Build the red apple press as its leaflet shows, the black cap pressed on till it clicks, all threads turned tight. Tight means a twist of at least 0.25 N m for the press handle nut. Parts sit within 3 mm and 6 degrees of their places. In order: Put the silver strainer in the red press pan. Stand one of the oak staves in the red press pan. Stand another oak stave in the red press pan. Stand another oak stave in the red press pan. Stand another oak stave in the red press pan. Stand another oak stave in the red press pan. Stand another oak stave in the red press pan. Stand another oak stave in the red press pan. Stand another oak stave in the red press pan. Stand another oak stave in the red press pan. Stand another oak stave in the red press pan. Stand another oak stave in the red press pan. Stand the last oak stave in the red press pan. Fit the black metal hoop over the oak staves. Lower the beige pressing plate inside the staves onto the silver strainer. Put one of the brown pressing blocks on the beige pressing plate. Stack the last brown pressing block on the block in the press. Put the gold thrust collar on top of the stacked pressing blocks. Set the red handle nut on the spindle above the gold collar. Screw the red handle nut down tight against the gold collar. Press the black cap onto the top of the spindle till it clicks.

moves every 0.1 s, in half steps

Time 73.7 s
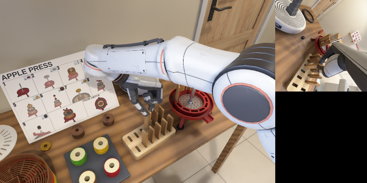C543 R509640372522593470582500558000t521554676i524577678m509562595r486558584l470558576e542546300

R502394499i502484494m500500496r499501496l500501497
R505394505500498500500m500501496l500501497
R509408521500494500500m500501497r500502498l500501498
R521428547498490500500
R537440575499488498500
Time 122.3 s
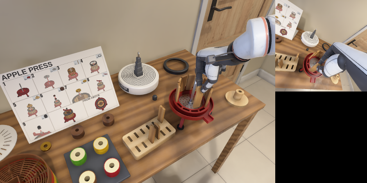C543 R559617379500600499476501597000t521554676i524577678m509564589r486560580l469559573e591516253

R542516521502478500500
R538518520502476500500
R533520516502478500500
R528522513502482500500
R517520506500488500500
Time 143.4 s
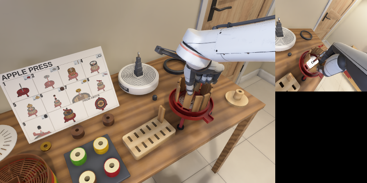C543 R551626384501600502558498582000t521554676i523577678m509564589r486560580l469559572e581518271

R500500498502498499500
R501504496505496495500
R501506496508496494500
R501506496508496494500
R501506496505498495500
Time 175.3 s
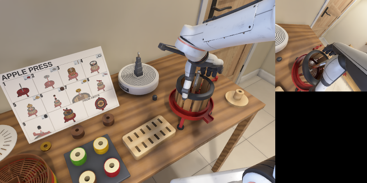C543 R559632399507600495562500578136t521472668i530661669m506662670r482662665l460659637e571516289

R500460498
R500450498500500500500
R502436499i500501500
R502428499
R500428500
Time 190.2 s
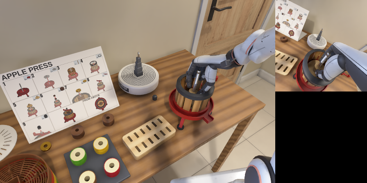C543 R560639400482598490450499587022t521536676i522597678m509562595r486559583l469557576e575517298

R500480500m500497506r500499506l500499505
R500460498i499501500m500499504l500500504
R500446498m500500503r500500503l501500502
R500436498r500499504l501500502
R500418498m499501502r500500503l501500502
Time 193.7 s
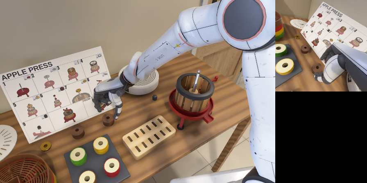C543 R466662387492598484413501549040t521523676i521609678m509562605r486557594l470555584e546529323

hold
R502498499
hold
hold
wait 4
R502512500
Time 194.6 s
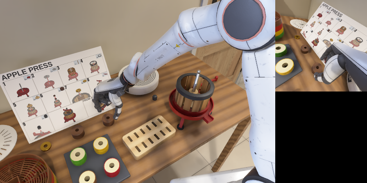C543 R466662387492598484413500549040t521523676i521609678m509562605r486557594l470555584e546529323

R501524502502500500500
R501528502
R502526500
R502522499
R502520499
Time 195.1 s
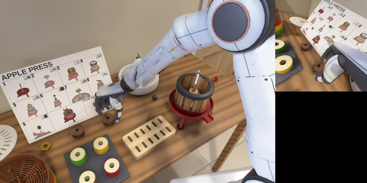C543 R466669388492599485413500549040t521523676i521609678m509562605r486557594l470555585e543532327

R502512499
hold
hold
Rt500504500i500497500
Rt500506500i500495500
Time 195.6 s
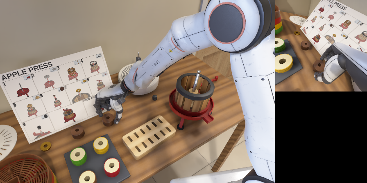C543 R466671388492599485413500549038t521525676i521608678m509562605r486557594l470555584e543532328

hold
Rt500504500i500495500
Rt500504500i500495500
hold
Rt501499500i499500500
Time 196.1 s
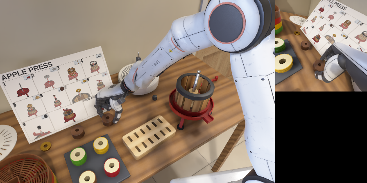C543 R466671388492599485413500549030t521530676i522602678m509562605r486557594l470555584e543532328

Rt501505499i501493499m500500499r500500498l500500499
Rt501513498i501486497m500500495r500500496l500500496
Rt501518497i502482496r500500496l501500496
R500496498m500500495r500500496l501501496
R502484499t500519496i502482496m500500496r500500496l501501496
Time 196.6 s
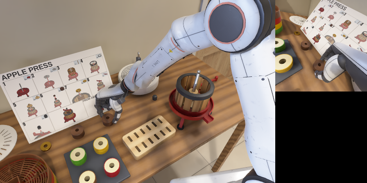C543 R466671387492599485413500549028t522532676i521600678m509562599r486557589l470556580e543532328

R506468500m500500496r500500496
R529450501m500500496r500501496l500501497
R552438505m500500496r500501496l500501497
R576426509m500500496r499501496l500501497
R592422511m500500496r499501496l500501497
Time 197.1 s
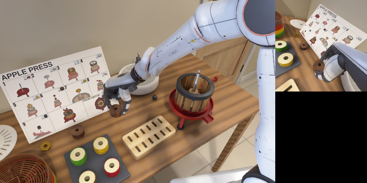C543 R478655389491599486413499550028t521532676i521600678m509562593r486558582l470557574e552525320

R600420510
R600422510m500502498r500502498l500501498
R604422511
R606424512497500497500
R606426512m500501499r499502499l500501500
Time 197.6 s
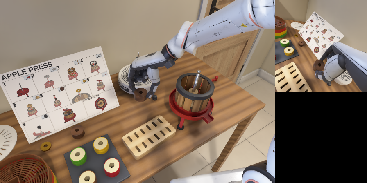C543 R506634393490599486413498550028t521532676i521600678m509564590r486560580l469559572e566518306

R606426514
R604428513
R606426514
R606430512
R608430512
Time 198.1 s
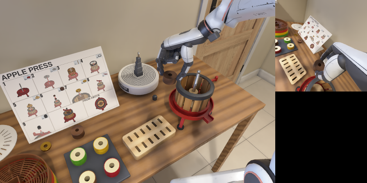C543 R534615396490599486413499550029t521532676i521600678m509564589r485561580l468560572e572516297

R608432514
R606436514
R594450511
R578466509
R548486506
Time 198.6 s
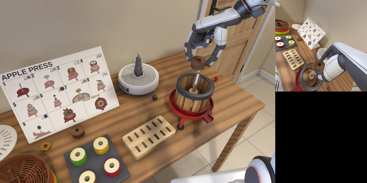C543 R558602400491599486413499550029t521532676i521600678m509564589r485561580l468560572e575517298

R524502504499500498500
R508510500
R502510499
R500506498
hold
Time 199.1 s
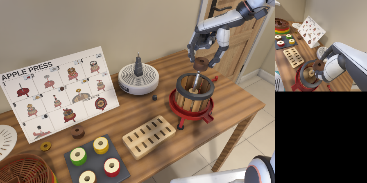C543 R560604400492599485413500550029t521532676i521600678m509564589r485561580l468560572e576517299

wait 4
R498500500
hold
hold
hold
R500508498
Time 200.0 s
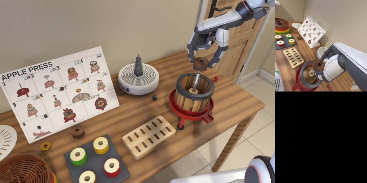C543 R560604400492599485413500550029t521532676i521600678m509564589r485561580l468560572e575517299

R502518499
R502520499
R500518500
R500518500
R500524498
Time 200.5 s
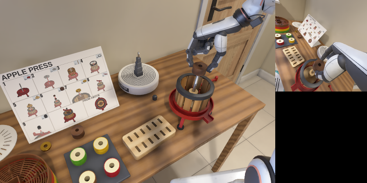C543 R560610400492599485413500550029t521532676i521600678m509564589r485561580l468560572e576517301

R500538498
R500552498
R500558500
R500558498
R500558498
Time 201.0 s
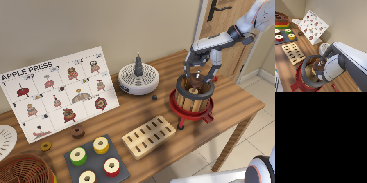C543 R560625400492598484413500550029t521532676i521600678m509564589r485561580l468560572e577518306

R500556498
R502546499
R500534498
R500518498
hold
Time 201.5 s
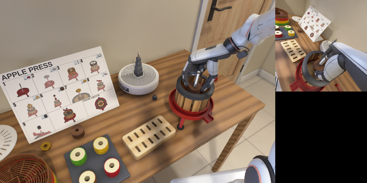C543 R560635400492598485413500550029t521532676i521600678m509564589r485561580l468560572e578520311

hold
hold
Rt500514498i502486498
Rt500505499i501495499
Rt500499500i500501500
hold
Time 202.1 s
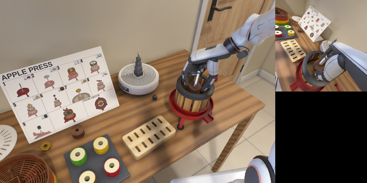C543 R560635400492599485413500550031t520531676i521602678m509564589r485561580l468560572e578520311

Rt501498500i500502500
Rt500498500i500502500
hold
Rt500499500m500499502r500499501l500499501
R500494498i500501500m500499507r501497504l501497504
R500474498m500497511r500498504l502496506
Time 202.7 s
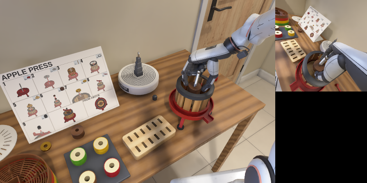C543 R560634400492599485413500550034t521529676i521604678m509563592r486560581l468558574e578520310

R500452498m500498511r500498509l501499506
R500440498t500499500m500500508l501499504
R500434498m500501505r500499504
R500432500r500500503l500500502
R500434500r500500503l500500502
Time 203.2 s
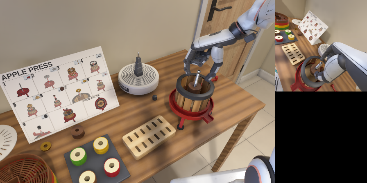C543 R560618400492599486413500550034t521528676i521605678m509562605r486557590l469556580e576518303

R499440498r500500503l501500502
R493448496r500500502l501500502
R471474493m500500501l501500502
R446498487r500500501l500500502
R418518480500496502500
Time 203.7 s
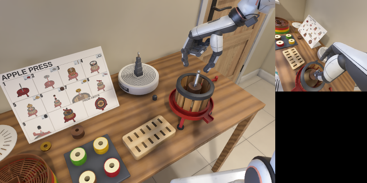C543 R554609399492599485413500550034t521528676i521605678m509562605r486557593l470556584e575517298

R397528474500496502500
R389534473500496500500
R385538472
R385540472501498502500
R389540474501498502500
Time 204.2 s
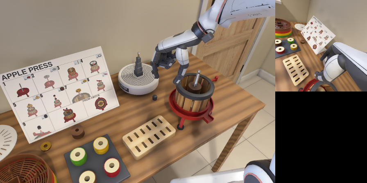C543 R524618392493598484412502547034t521528676i521605678m509562605r486557594l469556584e571516296

R387542474501496502500
R389544473
R387546472503498505500
R389544473503498505500
R387544474503496503500
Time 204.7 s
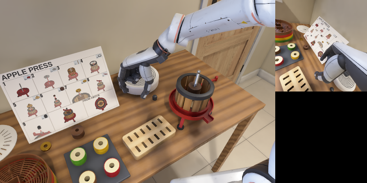C543 R492631384494598483410502544034t521528676i521605678m509562605r486557594l469556584e565518302

R389546474
R387548474501498504500
R393546474501498504500
R391548475501498504500
R393550475503498505500
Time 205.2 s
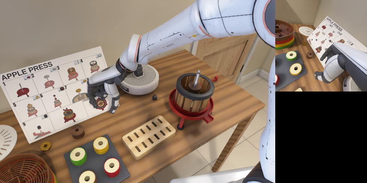C543 R462644377494598483409502540034t521528676i521605678m509562605r486557594l469556584e551523312

R393552475503496505500
R397550474
R413546478501498502500
R432544483
R463530493
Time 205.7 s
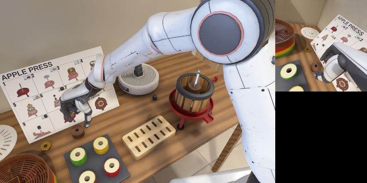C543 R436658371495599483407502537034t521528676i521605678m509562605r486557594l469556584e534532319

R484518498
R498512501
R500510500
R502504499
R502500499
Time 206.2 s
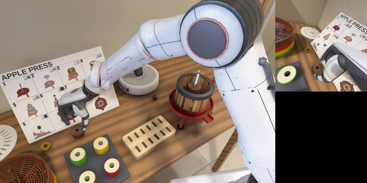C543 R434662371494598484407500538034t521528676i521605678m509562605r486557594l469556584e531534321

hold
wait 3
R504498499
hold
hold
hold
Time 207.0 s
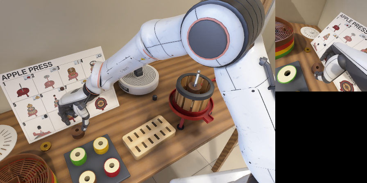C543 R434662371494599484407500538034t521528676i521605678m509562605r486557594l469556584e532534321

R502510500t500496500i500504500
R502524500500498502500
R502528500
R502524500
R502522500
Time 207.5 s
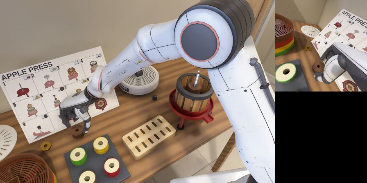C543 R434668371493598484407500537040t521524676i521609678m509562606r486557594l469556584e530537323

R502520499
R502510499
hold
hold
hold
Rt501506500i500495500
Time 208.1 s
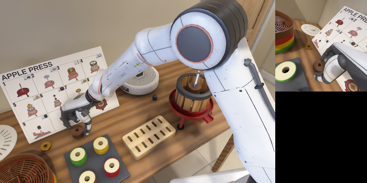C543 R434671371493598484407500537040t521524676i521609678m509562606r486557594l469556584e528538324

hold
Ri500495500
Rt500504500i500495500
Rt500504500i500495500
Ri500495500
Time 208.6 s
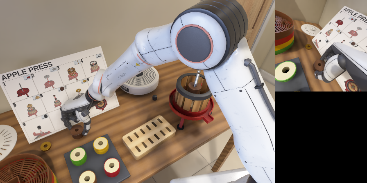C543 R434671371493598484407500537030t521531677i521602678m509562606r486557594l469556584e528538324

Rm500500499
Rt501509498i501490498m500500496r500500497l501500497
Rt501517497i502483496m500499495r500500496l501501496
Rt501518496i502483496m500500495r500500496
R502490499t501519496i502482496m500500495r500500496l501501496
R502476499m500500496r500500496
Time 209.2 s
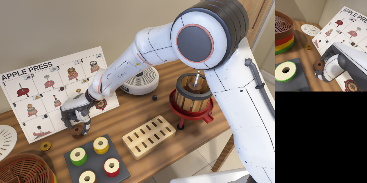C543 R434670371493598484407500537027t521532676i522600678m509562598r486557588l470557579e529538324

R516462502m500500496r500501496l501501497
R541450508m500500496r500501496l500501497
R568442515m500500496r500501496l500501497
R590436518m500500496r499501496l500501497
R604434522
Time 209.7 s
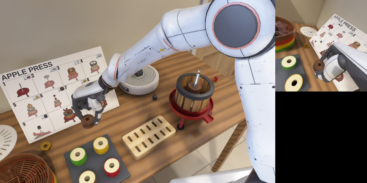C543 R450655375492598484407498537027t521532676i521600678m509562592r486559582l470559574e540529319

R610434521499500498500t502519496m500501497r499501497l500501498
R610438521
R612438524m500502498r500502498
R612438524
R610440523
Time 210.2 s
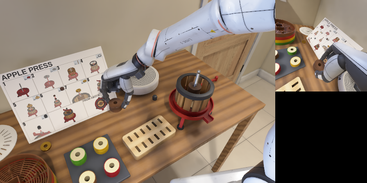C543 R480638382492598485408498538028t521532676i521600678m509564589r486560580l469559573e558520309

R610440523
R612442524
R612442524499500498500
R614440524
R612442524
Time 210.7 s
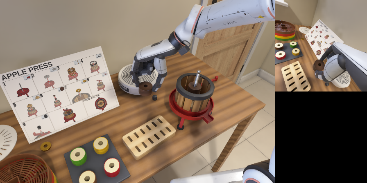C543 R510622389491598485408498538028t521532676i521600678m509564589r486560580l469559573e569517300

R613444526
R612446524
R615444526
R613448526499500496500
R617448527
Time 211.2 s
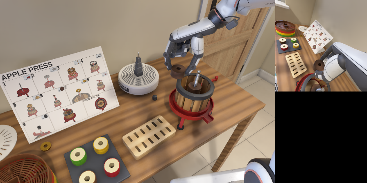C543 R541607396492599486408498539028t521532676i521600678m509564589r486560580l469559573e573517298

R606456522
R590468518
R566484514
R535500509
R514510503
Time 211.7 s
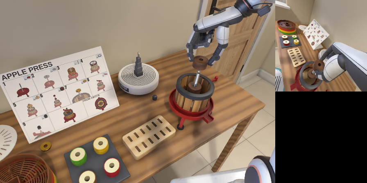C543 R559602400492599485408499539028t521532676i521600678m509564589r486560580l469559573e576518303

R504510501
R502506499
R500502498
hold
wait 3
R499500498
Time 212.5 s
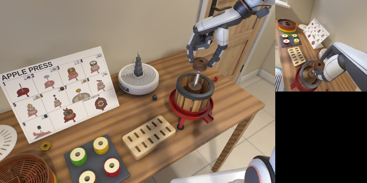C543 R560604400493599484408500538028t521532676i521600678m509564589r486560580l469559573e576518304

hold
hold
hold
R503508497
R505518497
R504518499
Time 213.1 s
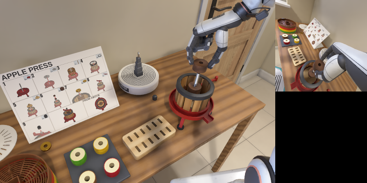C543 R560606400493599484408500538028t521532676i521600678m509564589r486560580l469559573e576518304

R502516499
R500518498
R500522498
R500530498
R500534498
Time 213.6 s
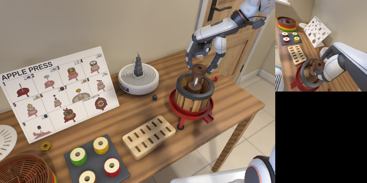C543 R560613400493599484408500538028t521532676i521600678m509564589r486560580l469559573e577518306

R500536498
R500538498
R500536498
R500534498
R500534498
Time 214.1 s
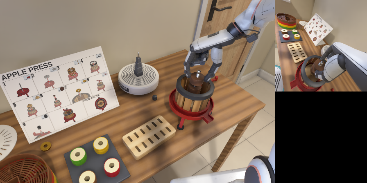C543 R560623400493598484408500538028t521532676i521600678m509564589r486560580l469559573e578519309

R500528498
R500516498
hold
hold
hold
Rt501510498i501491498
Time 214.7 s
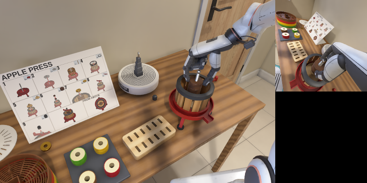C543 R560627400493599484408500538028t521532676i521600678m509564589r486560580l469559573e578520311

Rt501500500i500499500
Rt500499500i500501500
Rt500498500i500501500
Rt500498500i500502500
Rt500498500i500502500
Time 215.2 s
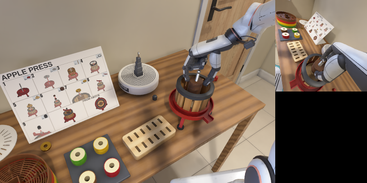C543 R560627400493599484408500538034t521529676i521604678m509564589r486560580l469559573e578520311

hold
Ri500502500m500498506r500500504l501497503
R500488498m500497510r500498505l500498504
R500472498m500498512r500496506l501497508
R500456498m499500509r500498508
R500448498m499501506r500500506l501500503
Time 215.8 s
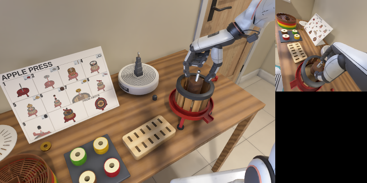C543 R560621400493599485408500538034t521528676i521605678m509561602r486557589l470556581e577519309

R500440500r500501505l500500502
R500432498m500500502r500500503l500500503
R500446498r500500503
R500474498l501500502
Rr500500501
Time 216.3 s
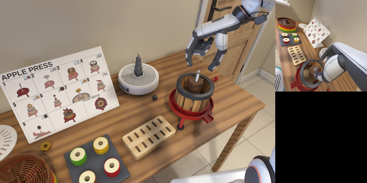C543 R560608400493599485408500538034t521528676i521606678m509561605r486558594l470556584e576518304

hold
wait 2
Rt500499500
Rt500495501i500506501
Rt500482502i500519502
Rt500468501i500529501
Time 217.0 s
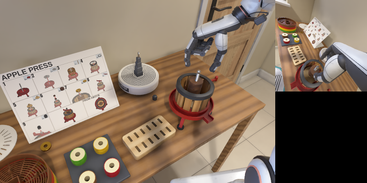C543 R560608400493599484408500538053t521516678i521619680m509562605r486558594l470556584e577518304

Rt500464498i500534497
Rt500474497
hold
hold
hold
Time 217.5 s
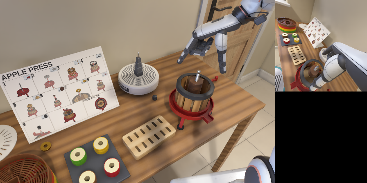C543 R560608400493599484408500538099t521484675i521648676m509562605r486558594l470556584e577518304

R471510491500510500500t500506502i500498501
R439520481498520500500t500512502i500492502
R414528473500526498500t500515501i500489501
R397534466500530498500t500511500i500489501
R391536465500534498500t500508499i500489499
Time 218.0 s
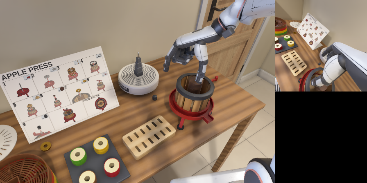C543 R539616394492598484418503557076t521501677i521634678m509562605r486558594l470556584e573516294

R389538464502536499500t500511500i500489500
R391536465502534499500t500512500i500489500
R393536465502534500500t500512500i500488500
R402532470502532500500t500510500i500488500
R412530472502528500500t500509497i500488493
